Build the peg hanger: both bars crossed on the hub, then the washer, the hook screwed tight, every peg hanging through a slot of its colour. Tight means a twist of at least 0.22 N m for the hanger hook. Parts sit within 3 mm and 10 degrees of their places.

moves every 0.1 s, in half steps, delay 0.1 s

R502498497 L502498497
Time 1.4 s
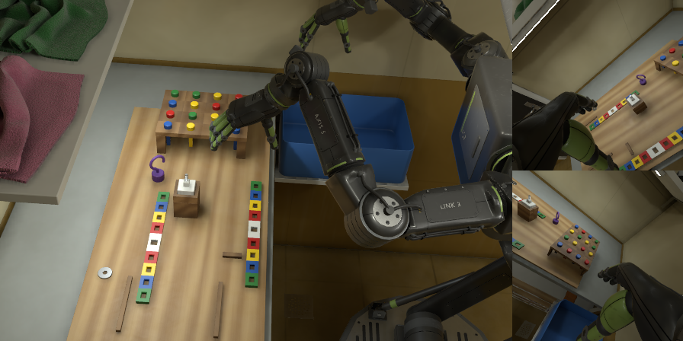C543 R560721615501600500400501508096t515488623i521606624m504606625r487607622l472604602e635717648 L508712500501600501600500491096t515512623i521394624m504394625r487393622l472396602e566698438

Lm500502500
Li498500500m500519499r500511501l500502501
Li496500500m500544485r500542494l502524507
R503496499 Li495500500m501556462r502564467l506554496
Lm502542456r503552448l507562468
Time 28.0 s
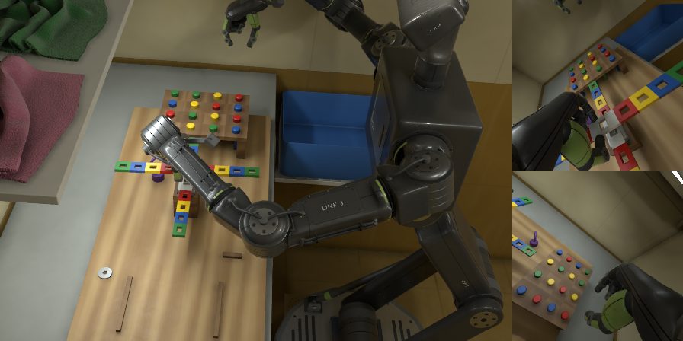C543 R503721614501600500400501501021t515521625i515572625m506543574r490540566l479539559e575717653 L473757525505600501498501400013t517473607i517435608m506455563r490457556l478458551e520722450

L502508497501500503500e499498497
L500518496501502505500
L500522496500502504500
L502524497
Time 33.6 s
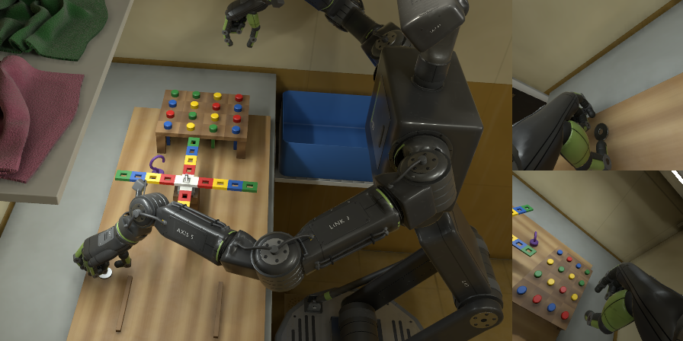C543 R503721614501600500400501501021t515521625i515572625m506543574r490540566l479539559e575717653 L435786472498600500599502515027t516482606i516424608m506456574r490460566l479461559e527729437

L502508497
L502508497
L503508499
L503508499
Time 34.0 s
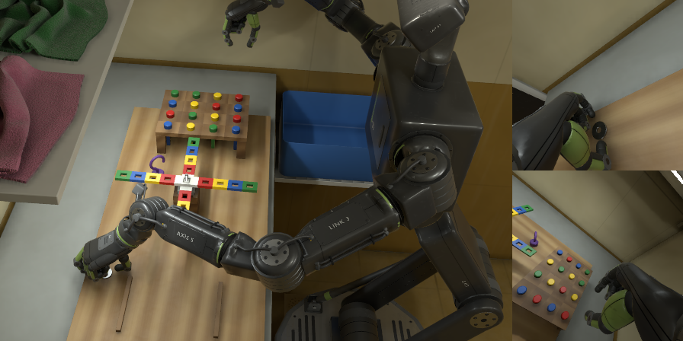C543 R503721614501600500400501501021t515521625i515572625m506543574r490540566l479539559e575717653 L435788471498600500599502515027t516482606i516424608m506456574r490460566l479461559e527730438

L503508499
L501508498
L502498497
hold
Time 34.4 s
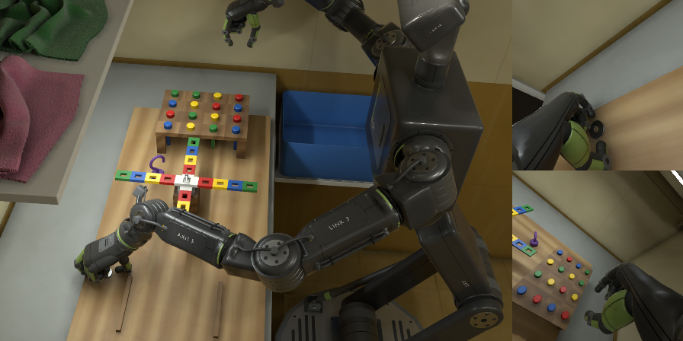C543 R504721614501600500400501501021t515521625i515572625m506543574r490540566l479539559e575717653 L435790472498600500599502515027t516482606i516424608m506456574r490460566l479461559e527731438

hold
hold
L503498499
hold
Lt501495500i501505500
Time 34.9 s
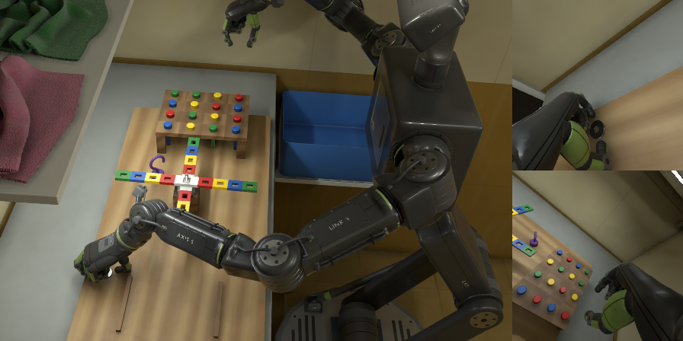C543 R503721614501600500400501501021t515521625i515572625m506543574r490540566l479539559e575717653 L435790472498600500599502515027t516482606i516424608m506456574r490460566l479461559e527731438

L503500499
L501502498i501505500
Li500505500
Lt500498500i500505500
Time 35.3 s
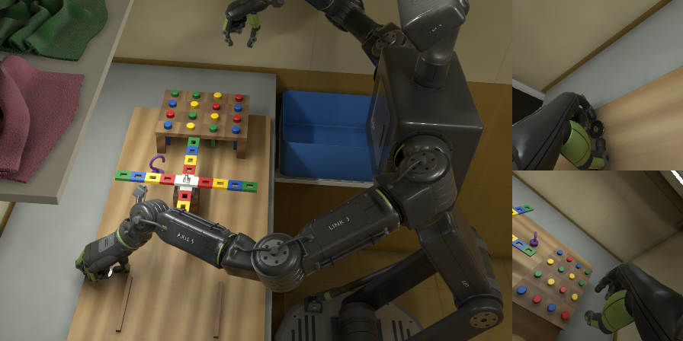C543 R504721614501600500400501501021t515521625i515572625m506543574r490540566l479539559e575717653 L435790472498600500599502515020t517478606i517429608m506456574r490460566l479461559e527731438

Li500505500
Lt500496500i500505500
Li501505500
Lt501500500i500501500
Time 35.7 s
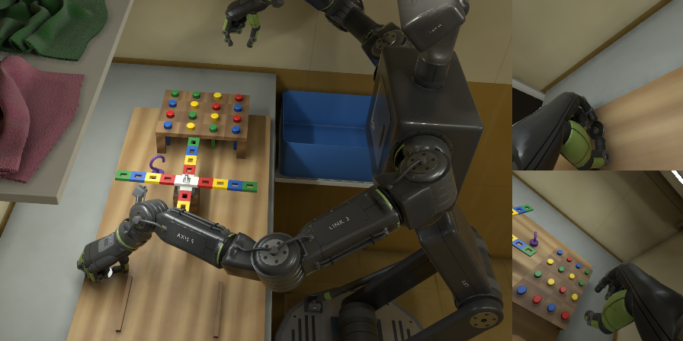C543 R503721614501600500400501501021t515521625i515572625m506543574r490540566l479539559e575717653 L435790472498600500599502515016t517476606i517434608m506456574r490460566l479461559e527731439

Lt500498499i500503498m500500498r500500499l500499499
L504502498t500496499i501504498m500500497r500500497l501500497
Lm500500497
Li501505498m500500497r500500497l501500497
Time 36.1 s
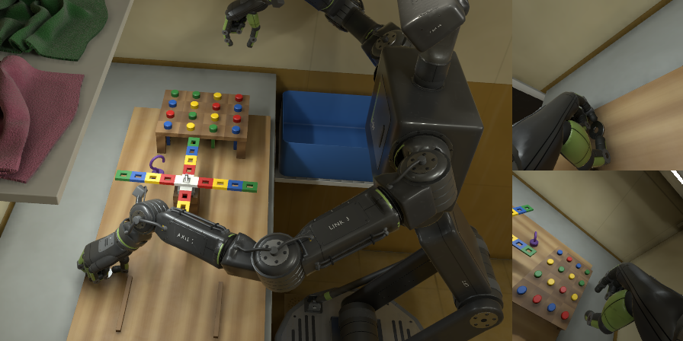C543 R503721614501600500400501501021t515521625i515572625m506543574r490540566l479539559e575717653 L435790472498600500599502515015t517475606i517434608m506456572r490460564l479461558e527731438

Lm500500497r500500497l501500497
Lm500500497
Lm500500497r500500497l500500498
hold
Lm500500497r500499498l500499498
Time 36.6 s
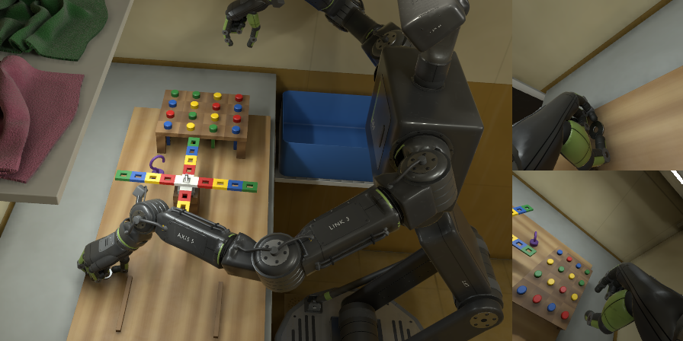C543 R503721614501600500400501501021t515521625i515572625m506543574r490540566l479539559e575717653 L435790472498600500599502515014t517475607i518434608m506456567r490460559l479461553e527731438

hold
hold
L502488497m500499498r500499498l500499499
L503474499
L506456506
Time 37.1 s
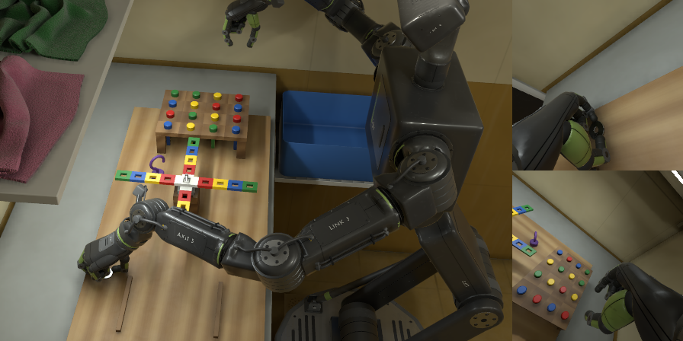C543 R503721614501600500400501501021t515521625i515572625m506543574r490540566l479539559e575717653 L435788472498600500599502515014t517475607i518434608m506456564r490459557l479459552e527730438

L515446513r499498499l500499500
L532444532
L550446554
L562452568
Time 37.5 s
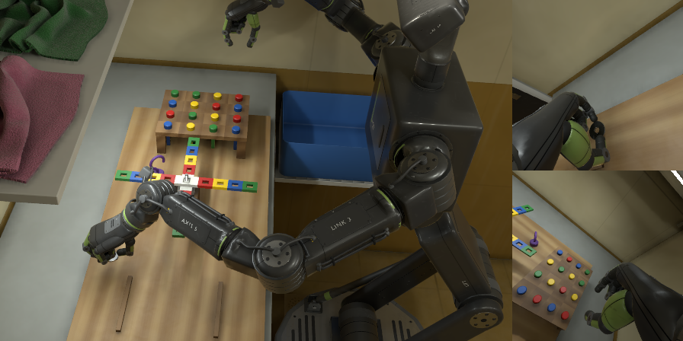C543 R503721614501600500400501501021t515521625i515572625m506543574r490540566l479539559e575717653 L441776479498600500599502515014t517474607i518434608m506455564r490457557l478458552e527727435

L567454573e493486505
L567454576500498500500
L568454578
L567456580
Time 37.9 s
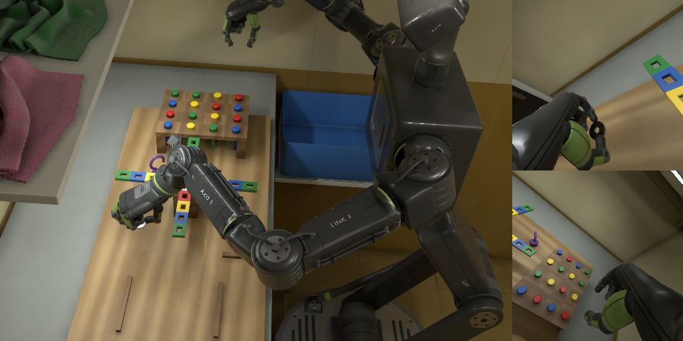C543 R503721614501600500400501501021t515521625i515572625m506543574r490540566l479539559e575717653 L455767496498600500599502516014t517474607i518434608m506455564r490457557l478458552e525725437

L564454578
L563454580
L561456579e478482554
L558466575
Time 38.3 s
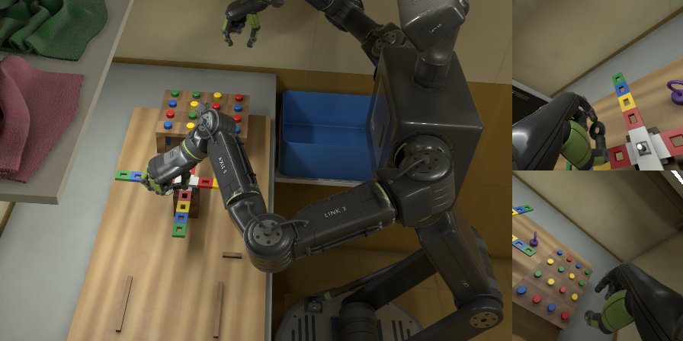C543 R503721614501600500400501501021t515521625i515572625m506543574r490540566l479539559e575717653 L467759512498600500599502516014t517474607i518434608m506455564r490457557l478458552e522724444

L552478569
L537502549
L517518526
L507516508
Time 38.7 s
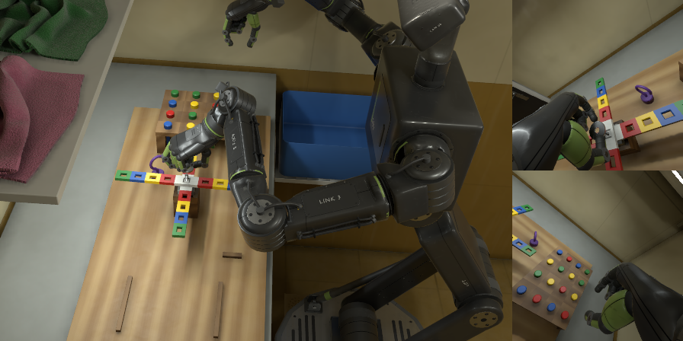C543 R503721614501600500400501501021t515521625i515572625m506543574r490540566l479539559e575717653 L476757525498600500599502516014t517474607i518434608m506455564r490457557l478458552e519724456

L504504500
hold
hold
L501498498
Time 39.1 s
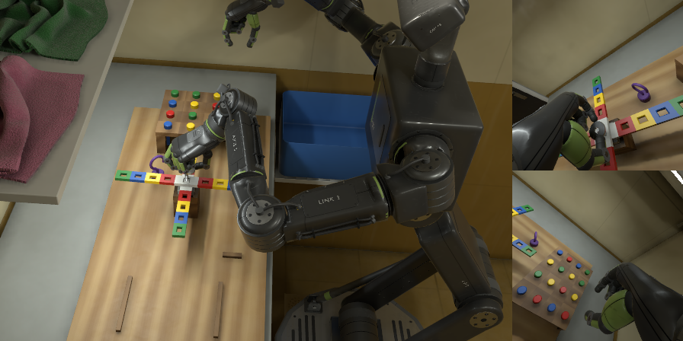C543 R503721614501600500400501501021t515521625i515572625m506543574r490540566l479539559e575717653 L477758526499600500599501516014t517474607i518434608m506455564r490457557l478458552e519724456

L499502495
L497506494
L498506492
L498506492t499497498i501505499
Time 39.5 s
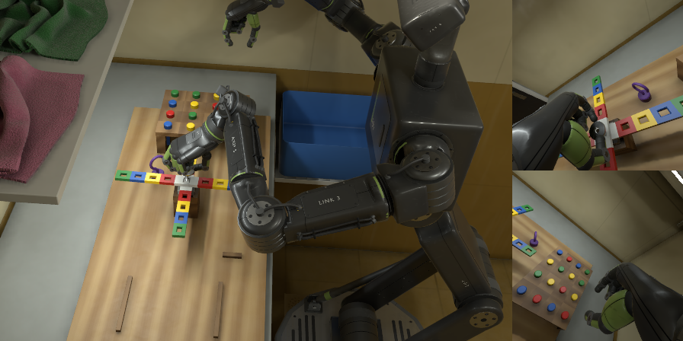C543 R503721614501600500400501501021t515521625i515572625m506543574r490540566l479539559e575717653 L476759525499600500599501516014t517474607i518434608m506455564r490457557l478458552e520725455

L500504493
hold
L503500499
L503504499
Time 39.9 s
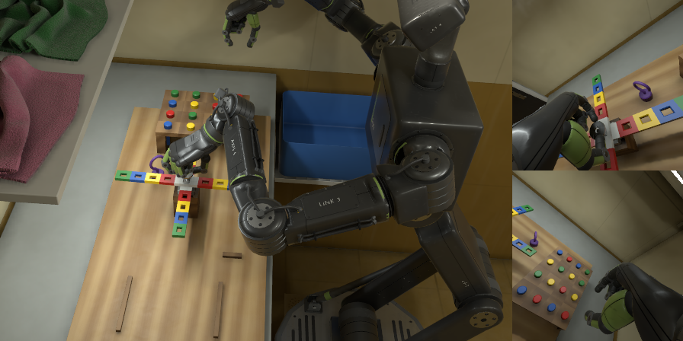C543 R503721614501600500400501501021t515521625i515572625m506543574r490540566l479539559e575717653 L476760524499600500599501516014t517474607i518434609m506455564r490457557l478458552e520725455

hold
L501500498
hold
hold
hold
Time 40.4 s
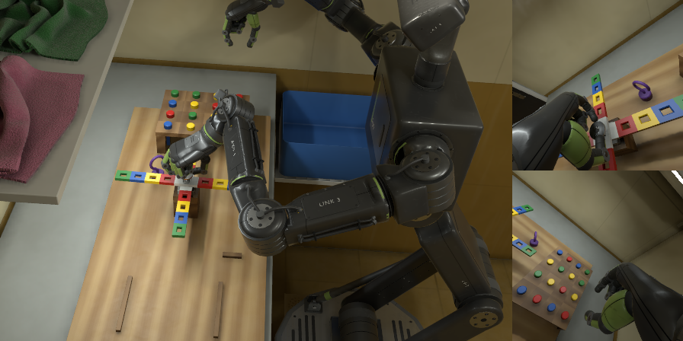C543 R503721614501600500400501501021t515521625i515572625m506543574r490540566l479539559e575717653 L475761525499600500599501516014t517474607i518434609m506455564r490457557l478458552e520726455

L504504498
L504510498
L501514498
L501512498
hold
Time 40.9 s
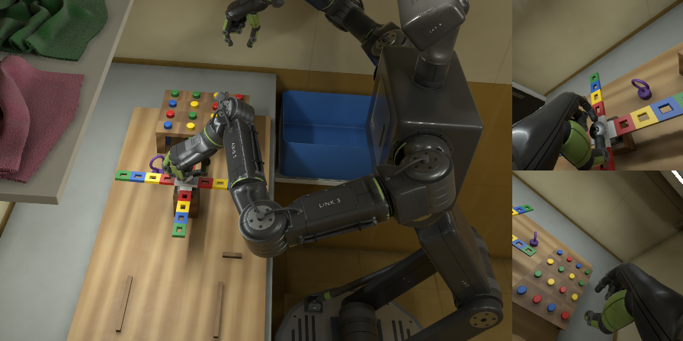C543 R503721614501600500400501501021t515521625i515572625m506543574r490540566l479539559e575717653 L476763524499600500599501516014t517474607i518434609m506455564r490457557l478458552e520727455

hold
hold
Lt500499499i500503499
L501496498t500500499i500501500
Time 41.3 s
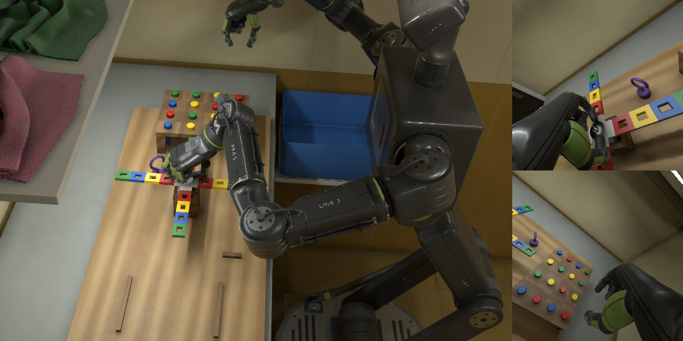C543 R503721614501600500400501501021t515521625i515572625m506543574r490540566l479539559e575717653 L476764525499600500599501516014t517474607i518434609m506455564r490457557l478458552e521727455

L501494498t500502500i500498500
L503492499t500505501i500495499
L501482503t499509501i499488499m500501503r500501502l500501502
L495470509i499491499m500501506r500502504l500502503
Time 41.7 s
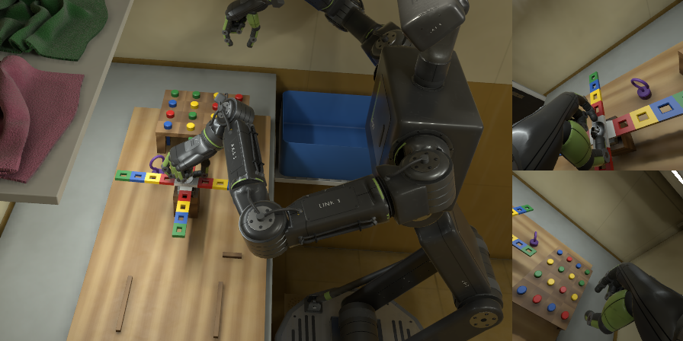C543 R503721614501600500400501501021t515521625i515572625m506543574r490540566l479539559e575717653 L476763525499600500599501516019t517477607i518431608m506455564r490457557l478458552e520727455

L482462527t499504499m500500506r500501503l500501502e486470536
L469464547i499499500m500500506r501503504l501502503
L456486565m500500505r501502504l501502503
L449514577501502498500l501502503
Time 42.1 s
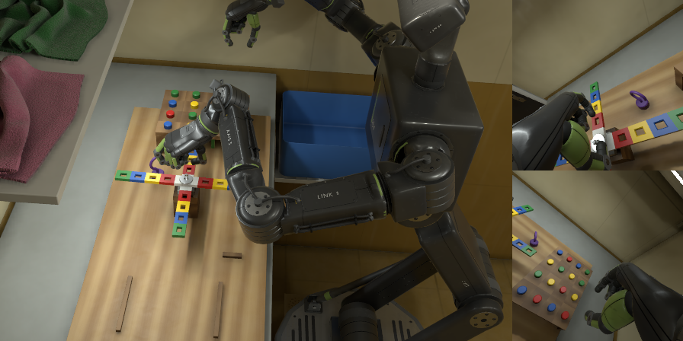C543 R503721614501600500400501501021t515521625i515572625m506543574r490540566l479539559e575717653 L470756533499600500599501516028t516483607i516423608m506456571r490460561l478461555e518721466

L449524577r500500502l501500502e500480592
L452520567500500500500m500500501r500500502e502458584
L463512548r500499501l500500501e505460567
L477506528r500499501l500500501e506474545
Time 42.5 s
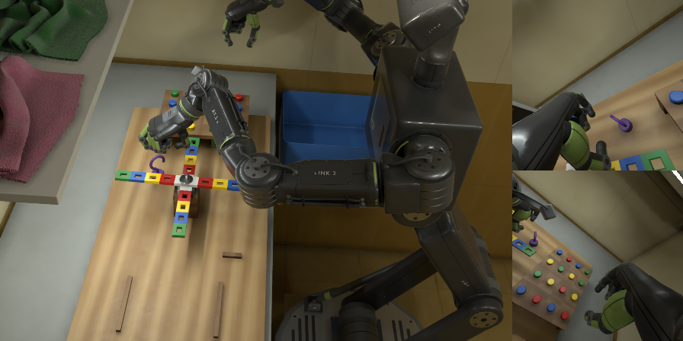C543 R503721614501600500400501501021t515521625i515572625m506543574r490540566l479539559e575717653 L459761548500600499599500516028t516483606i516423608m506456574r491461565l479462558e518714484

L490502510r499499501l500500501e503488527
L497500501e502494508
Ll500499501e501500505
hold
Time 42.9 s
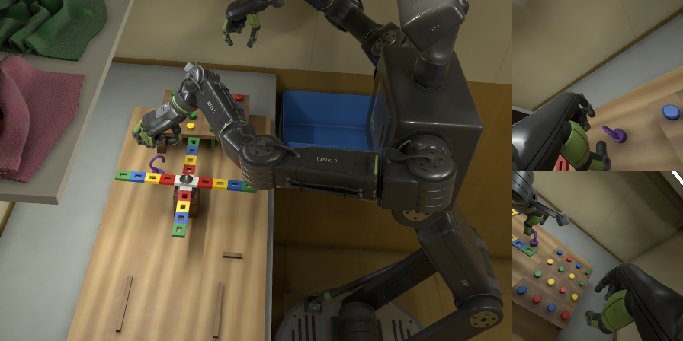C543 R503721614501600500400501501021t515521625i515572625m506543574r490540566l479539559e575717653 L456762551500600500599500516028t516483606i516423608m506456574r490460566l479462559e518713487

hold
hold
hold
Lt501500501i500499502m500500501
Lt502504508i500493510m499499512r500500503l500501501
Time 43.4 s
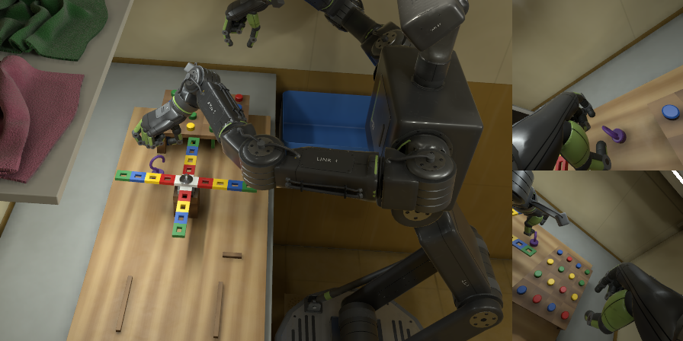C543 R503721614501600500400501501021t515521625i515572625m506543574r490540566l479539559e575717653 L456762551500600500599500516028t516483607i516423608m506456574r490460566l479461560e518713487

Lt503513515i502482516m498489532r499498527l502503513
Lt499524516i502478514m498461547r498472551l499491538
Lt497524509i504483507m498441538r496446551l494460547
Lt498516502i504493501m499448518r499437528l491434528
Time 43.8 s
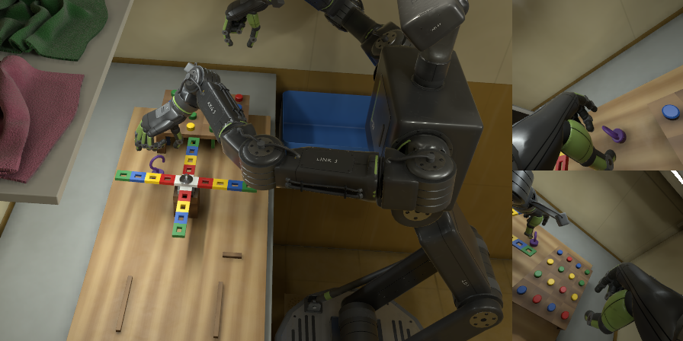C543 R503721614501600500400501501021t515521625i515572625m506543574r490540566l479539559e575717653 L456762551500600500599500516079t516505625i518399625m504423623r488437616l478453598e518713487

Lt499507498i503496499m500475502r500464507
Lm500490499r501484498l499473495
Lr500492499l501492497
Ll501497498
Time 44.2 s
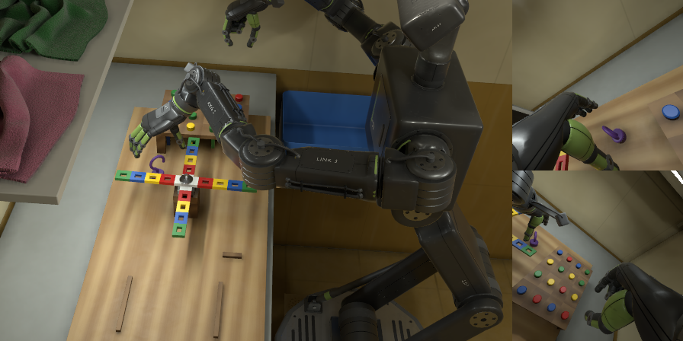C543 R503721614501600500400501501021t515521625i515572625m506543574r490540566l479539559e575717653 L456762551500600500599500516096t515511623i521397625m504395625r488397622l472399604e518713487

Ll500497498
hold
Li500498499
hold
Lt500482502i500511501m500512500r500512500l500511505
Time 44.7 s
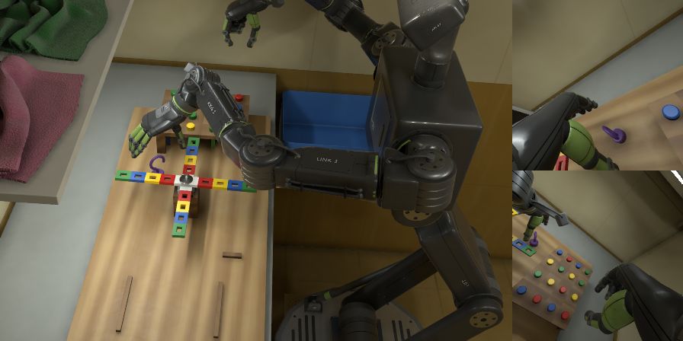C543 R503721614501600500400501501021t515521625i515572625m506543574r490540566l479539559e575717653 L456762551500600500599500516096t515512623i521398625m504394625r488393622l473399604e518713487

Li500510500
Lt500484501m500512500r500511500l500511504
Lt500489500i500507499m500512500r500511500l500512501
Lt500489500i500511500m500512500r500511500l500510500
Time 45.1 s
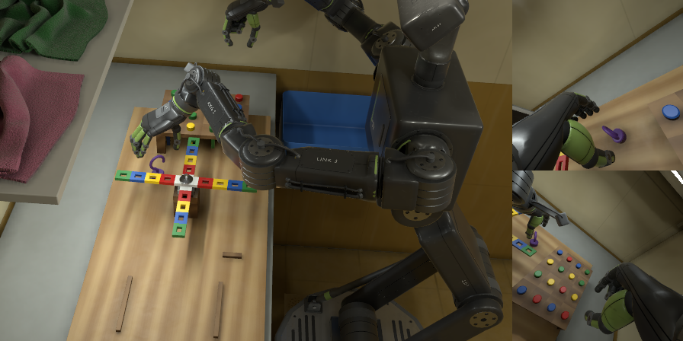C543 R503721614501600500400501501021t515521625i515572625m506543574r490540566l479539559e575717653 L456762551500600500599500516069t515493625i521409625m504408625r488407622l473413609e518713487

Lt500494500i500512500m500512500r500511500l500504500
Lt500496500i500510500m500505500r500510500l500502500
Lt500498500i500505500m500505500r500505500
Lt500502500i501500500m500501500r500504500
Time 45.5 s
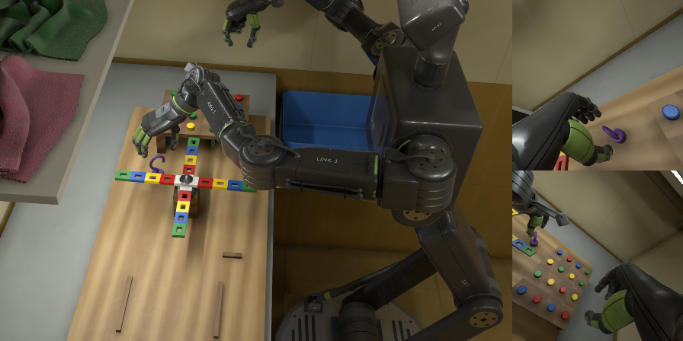C543 R503721614501600500400501501021t515521625i515572625m506543574r490540566l479539559e575717653 L456762551500600500599500516051t515486625i521421626m504419625r488419622l473419609e518713487

Lt500497500i500502500m500502500
Lt500498500i500501500m500502500
Lt500496500i500503500
Lt499500500i500501500m500501500
Li500499500m500501500
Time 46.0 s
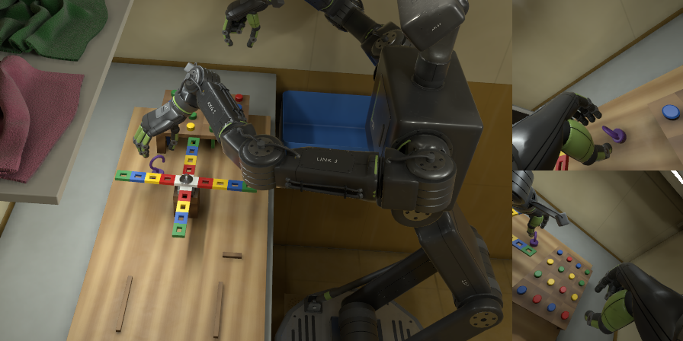C543 R503721614501600500400501501021t515521625i515572625m506543574r490540566l479539559e575717653 L456762551500600500599500516045t515483625i521424626m504422625r488422622l473420609e518713487

L501502498i500499500
L501514498
L500524500
L498528499
L498530499t500499500
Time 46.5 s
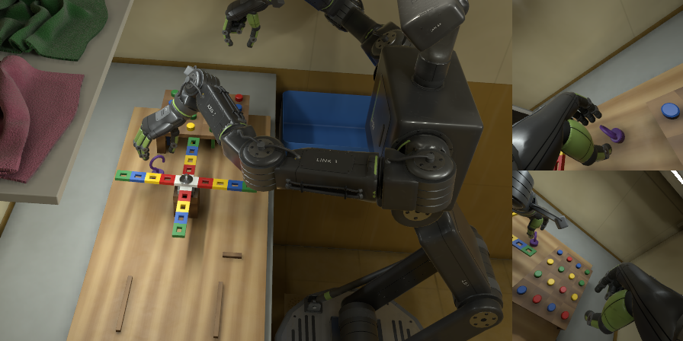C543 R503721614501600500400501501021t515521625i515572625m506543574r490540566l479539559e575717653 L456766551500600500599500516046t515484625i521423626m504423625r488422622l473420609e519715488

L499532497
L501532498
L502532497
L502530497
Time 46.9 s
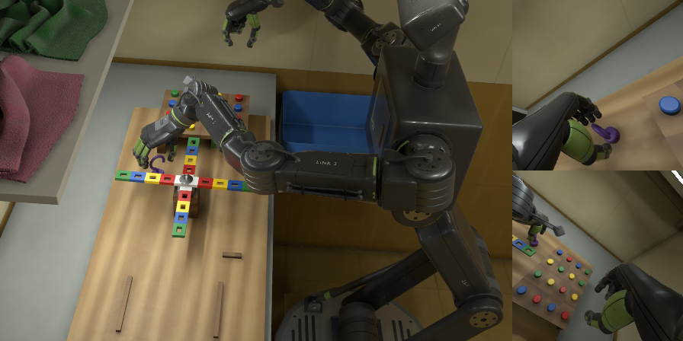C543 R503721614501600500400501501021t515521625i515572625m506543574r490540566l479539559e575717653 L455773552500600500599500516046t515484625i521423626m504423625r488422622l473420609e520719489

L502530497
L503526499
L503522499
L501518498
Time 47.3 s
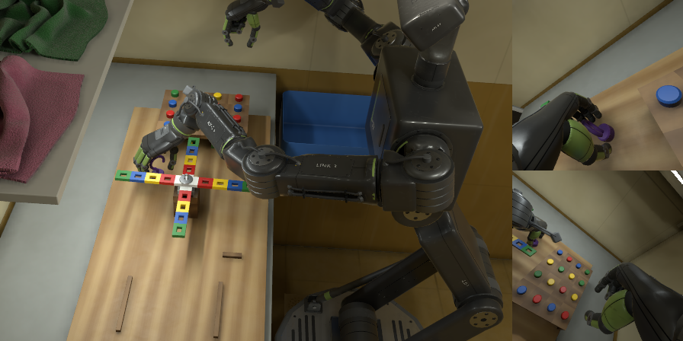C543 R503721614501600500400501501021t515521625i515572625m506543574r490540566l479539559e575717653 L455780551500600500599500516046t515484625i521423626m504423625r488422622l473420609e521722490

L502516497
L504510498
L502504497
hold
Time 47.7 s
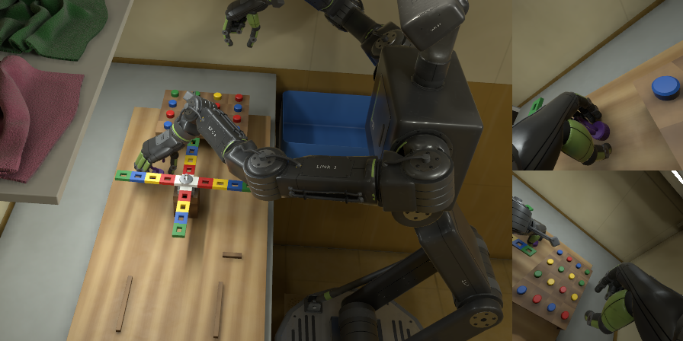C543 R503721614501600500400501501021t515521625i515572625m506543574r490540566l479539559e575717653 L455784551500600500599500516046t515484625i521423626m504423625r488422622l473420609e522724491

hold
hold
Lt500488500i500512500m500512500r500512500l500512500
hold
Lt500488500i500512500m500512500r500512499l500511500
